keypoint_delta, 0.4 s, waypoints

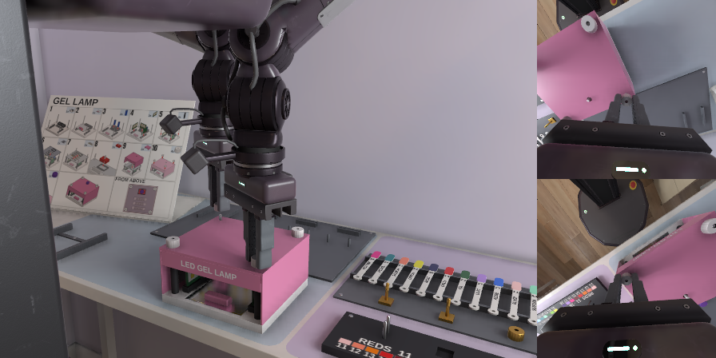R -12 269 580, 0 100 1, -53 0 85, 18. L -83 253 765, 0 100 0, -53 0 85, 19. Base. Camera 375, 0 27 96, 100 -1 0

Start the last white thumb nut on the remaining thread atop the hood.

R499501500492500515511501486 L500510500510500485490500517 B500500500
